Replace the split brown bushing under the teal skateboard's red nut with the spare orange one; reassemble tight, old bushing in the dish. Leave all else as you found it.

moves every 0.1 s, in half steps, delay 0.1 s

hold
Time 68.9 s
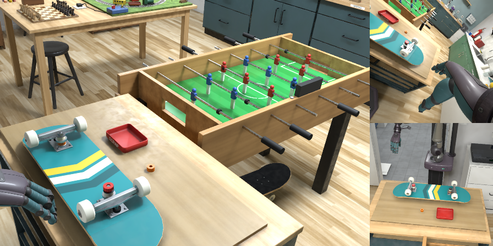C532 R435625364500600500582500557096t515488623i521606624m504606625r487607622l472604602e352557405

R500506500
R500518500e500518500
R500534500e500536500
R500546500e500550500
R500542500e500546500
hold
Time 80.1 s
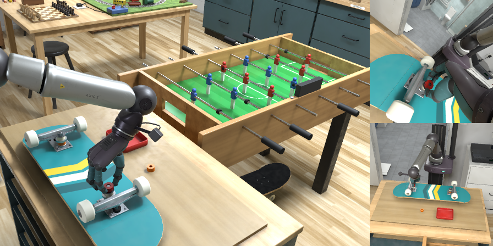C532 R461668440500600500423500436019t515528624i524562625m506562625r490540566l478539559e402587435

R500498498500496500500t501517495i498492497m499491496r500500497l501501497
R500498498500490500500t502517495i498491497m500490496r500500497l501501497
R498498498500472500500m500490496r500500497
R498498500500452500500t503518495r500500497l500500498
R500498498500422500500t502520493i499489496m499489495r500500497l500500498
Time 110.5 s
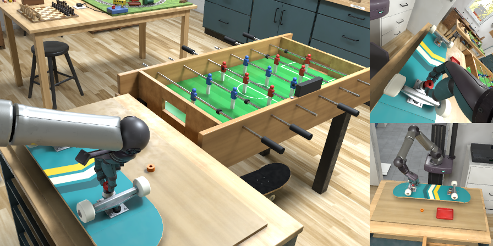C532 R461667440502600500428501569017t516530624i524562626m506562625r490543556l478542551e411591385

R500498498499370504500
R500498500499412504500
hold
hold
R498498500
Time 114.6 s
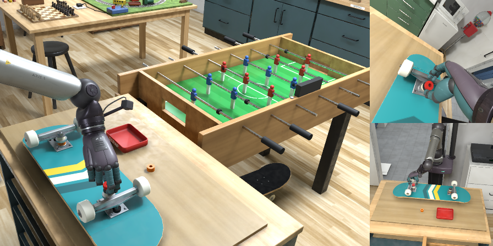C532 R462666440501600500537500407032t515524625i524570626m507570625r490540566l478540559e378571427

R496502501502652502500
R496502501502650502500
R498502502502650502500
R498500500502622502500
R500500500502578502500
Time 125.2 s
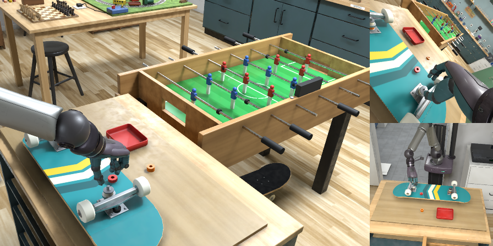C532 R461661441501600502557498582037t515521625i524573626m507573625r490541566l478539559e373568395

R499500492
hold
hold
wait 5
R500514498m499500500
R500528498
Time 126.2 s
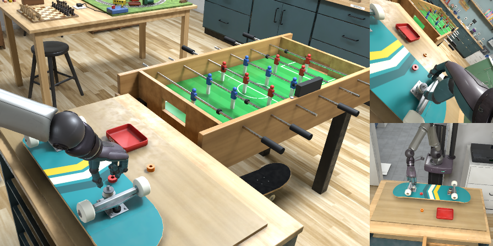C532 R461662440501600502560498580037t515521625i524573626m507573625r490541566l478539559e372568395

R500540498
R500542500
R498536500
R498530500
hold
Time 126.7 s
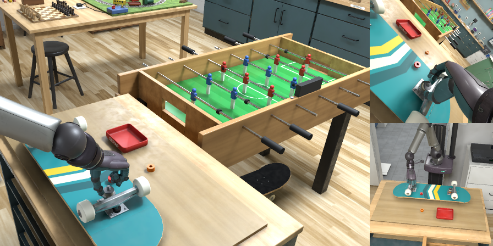C532 R462669440501600502560498580037t515521625i524573626m506573625r490541566l478539559e377569393

hold
hold
hold
Rt500506500i500494500m500495500
hold
Rt500505500i500494500m500495500
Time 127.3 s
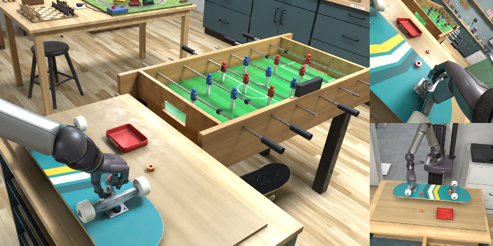C532 R462670440501600502560498580029t515525625i524568626m506569625r490541566l478539559e378570393

Rt500505500i500494500m500495500
Rt500505500i500494500m500495500
Rt500500499m500495500
Rt500499499i499499499m500494499
Rt501506499i499496499m500499499
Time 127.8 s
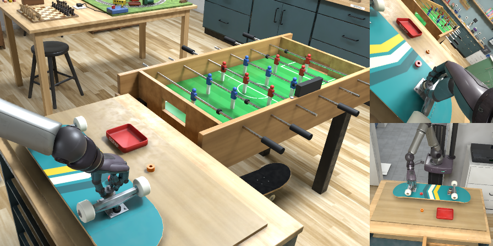C532 R462670440501600502560498580022t515526624i524563626m506562626r490541566l478539559e378570393

Rt501508499r500500498l501500499
R498500500r500500497l501501498
R498498502r500500497
R498498498r500500497l500501498
R499498496
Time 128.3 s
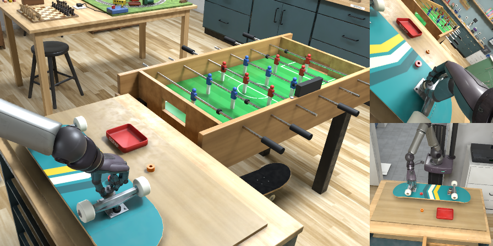C532 R462670440501600502560498580021t515528625i524563626m506564625r490541563l479540557e378570393

R499496496
R498494500
R498488500
R498480500
R498476500
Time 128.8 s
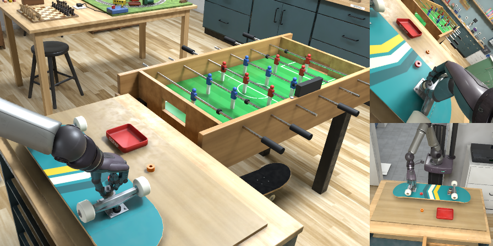C532 R461669440501600502560498580021t515528625i524564626m506564625r490541562l479540556e377569393

R500472502
R499466508
R498462522
R495468552
R494480582498500502500
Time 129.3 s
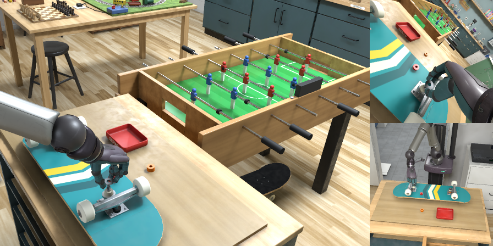C532 R461663443501600502560498580021t515528625i524564626m506564625r490541562l479540556e374568395

R493504602
R493524606498500502500
R494538582
R495540554
R496530526500500500500
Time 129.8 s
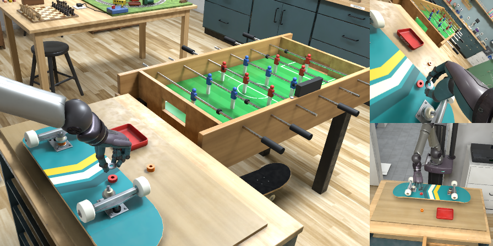C532 R461667460500600500561500580021t515528625i524564626m506564625r490541562l479540556e380570400

R496516510
hold
hold
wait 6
R498514500
R498528500500498500500
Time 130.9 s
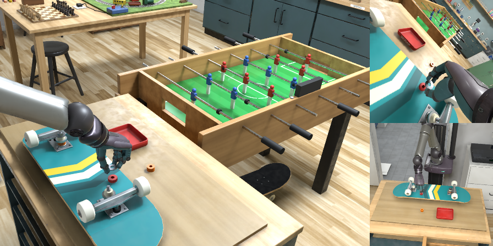C532 R460669462500600500560500580021t515528625i524564626m506564625r490541562l479540556e382570400

R498540502
R498542500
R498536500
R498528500
hold
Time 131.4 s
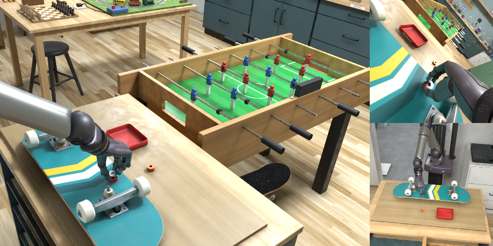C532 R460676462500600500560500580021t515528625i524564626m506564625r490541562l479540556e387572400

R498508498
hold
hold
hold
hold
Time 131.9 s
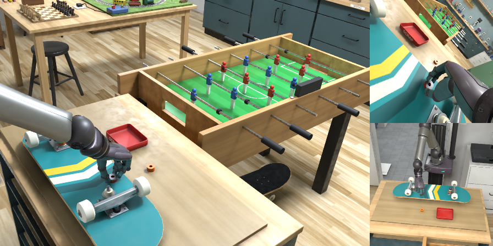C532 R460678462500600500560500580021t515528625i524564626m506564625r490541562l479540556e388573399

hold
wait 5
Rt500504499
Rt500502500i500498500
Rt500499500i500501500m500501500
Rt500497500i500503500m500503500
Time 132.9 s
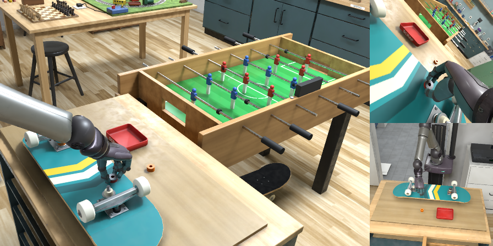C532 R460678462500600500560500580022t514527625i525564626m506564625r490541562l479540556e388573399

Rt500496500i500505500m500505500
R498498500t501493500i499510499m500508500r500500502l500500501
Rt501496500i499507499l500499502
Rr500500502l500499503
Rr500500502
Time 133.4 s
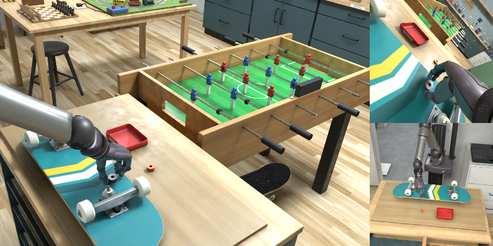C532 R460678462500600500560500580038t515521625i524573625m506573625r490540564l478539558e388573400

Rr500500502
Ri500499500l501500501
R498486498
R498470498
R500448490
R500434476502500498500
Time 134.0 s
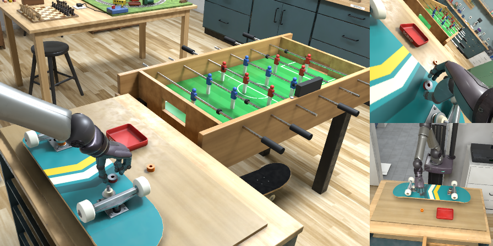C532 R460674462500600500560500580037t515520625i524573625m506573625r490540566l479539559e385571400

R502430450505500497500
R503436419507500495500
R504452403507500495500
R504468399507500493500
R502484415507500495500
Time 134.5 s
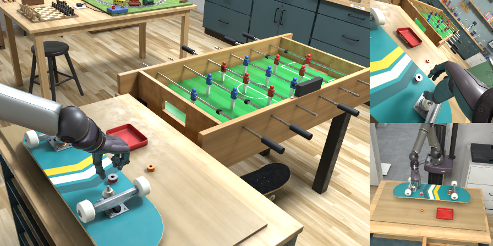C532 R461663448503600504560495580037t515521625i524573625m506573625r490540566l479539559e375568395

R500496437
R498502461504500499500
R499502480
hold
hold
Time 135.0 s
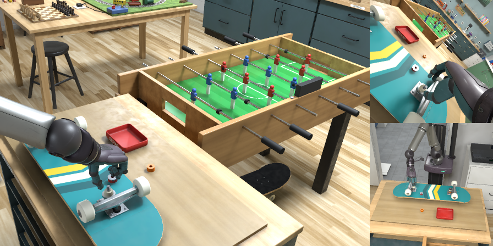C532 R461663440505600507560492580037t515521625i524573625m506573625r490540566l479539559e373568392

hold
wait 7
R500512500t500503500i500499500m500499500
R500528500t500505499i500498500r500500499l500500499
R498540500t500503499i500499500r500499500l500500499
R498542498t499500500i500499500m500499500r500500501l500500501
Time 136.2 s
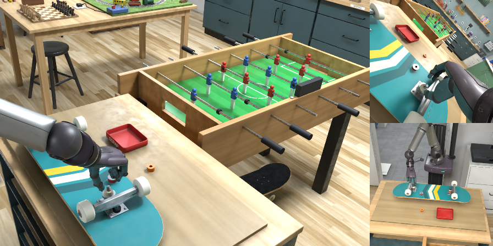C532 R462666440504600507560492580032t515524624i524571625m506572625r490540565l479539559e375569391

R498536500t500498500r500500501l500500501
R498528498
hold
R498508500
hold
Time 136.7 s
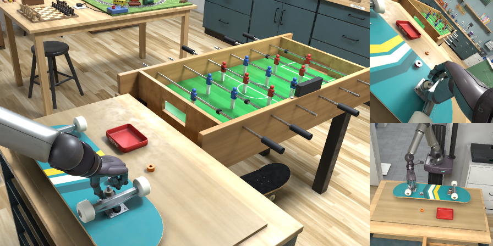C532 R462671440504600507560492580034t515523624i523571625m506571625r490540566l478539560e378570389

hold
hold
Rt500504500i500495500m500495500
hold
Ri500495500m500495500
Rt500499500i500495500m500495500
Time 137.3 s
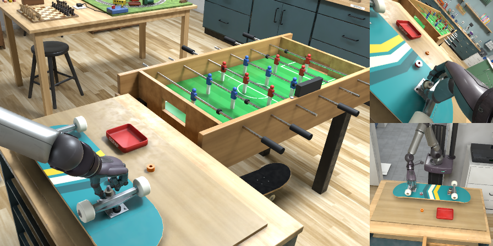C532 R462672440504600507560492580026t515526624i523566625m506566625r490540566l478539560e378570389

Rt500498500i500495500m500495500
Ri500495500m500495500
Ri500495500m500501500
hold
Rt500507499i499497499m500497499r500500499l501500499
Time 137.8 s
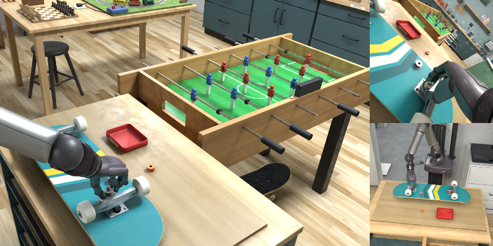C532 R462672440505600507560492580023t515523624i524560626m506563625r490540566l478539560e378570389

Rt501513497i499495497m500492497r500500497l501500497
Rt501517496i499492497m500490497
Rt501511497i499493497m500495498r500500497l501500497
Rt501508498i499494498m500496499r500500497
Rr500500497l501500498
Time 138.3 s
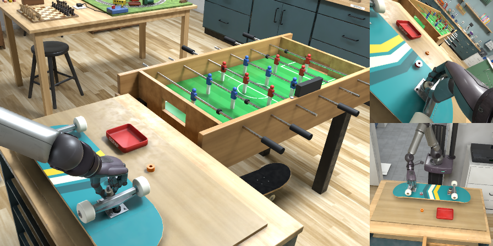C532 R462672440504600506560492580015t515529623i524559625m506559624r490540562l479539556e378570389

R498498498r500500497l500500498
R498496498r500500497l500500498
R498494498
R498490500r500501498l500501498
R500484500
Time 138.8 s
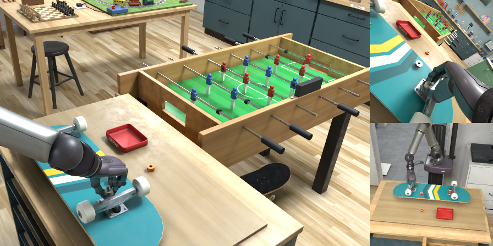C532 R461671440504600507560492580015t515529623i524559625m506559625r490540558l479540553e378570389

R500476500t501510498i498493498r500501498
R498468500t501512498m500495498r499501499l500501499
R498460500t501514496i498492497m500494497
R494452501r500501499l500501499
R475456506t501516495i499490497m499492497r500502499
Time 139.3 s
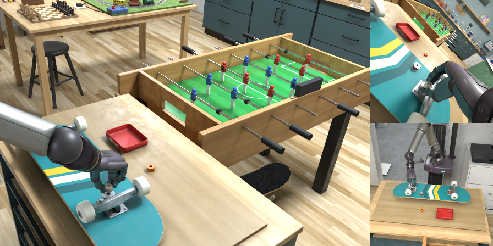C532 R462666440505600507560492580014t515529624i523558625m506558625r490541557l478541551e374569391

R451466514
R419494525
R401522532
R404556531498500500500t502513497i498494498
R421576523t501510498i498495499m501494497
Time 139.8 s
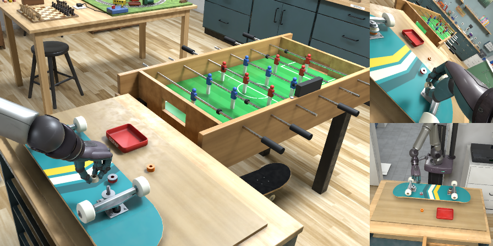C532 R448665445505600506560492580013t515530624i524557625m505558625r490543556l478541551e362566398

R449580516
R470570507i499494498
R488552502t501511497
R494536501
R498520500
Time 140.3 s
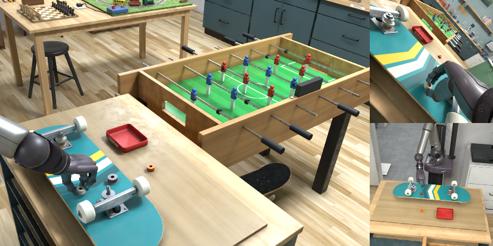C532 R441678447505600506560493580014t515529624i524557625m506558625r490543556l478541551e368567394

R498510500
hold
Rt501512497m499493497
Rt501514496i498494498
Rt502516495i498493497m500491496
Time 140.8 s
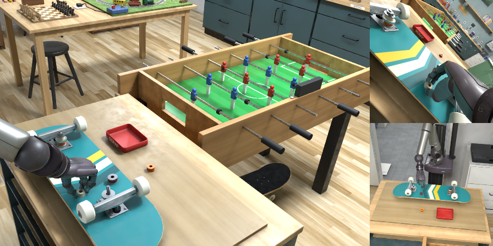C532 R441679447505600506560493580014t515529624i524557625m506558625r490543556l478541551e369567393

Rt501512497i499494498m500493497
Rt500504499i500498499m500498499
Rt500499500i500501500m500501500
Rt500496500i500503500m500503500
Rt500494500i500505500m500505500
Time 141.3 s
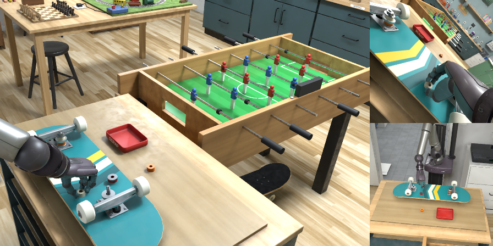C532 R441679447505600506560493580016t515529624i524559626m506560625r490543556l478541551e369567393

Rt500489501i500513500m500512500r500498503l500500503
Rt500488501i499512500m500511500r500498506l500499503
Rt500489501i499507500m500506500r500500505l501498506
Rt500491500i500501500r500500502l500499504
Ri500499500r500500502
